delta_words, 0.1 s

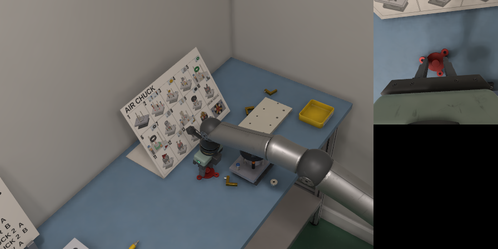R -44 1235 1034, -14 98 11, 62 0 78, 38. Base. Camera 1256, -6 70 71, 100 9 0

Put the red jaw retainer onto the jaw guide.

R right 0 B500500500
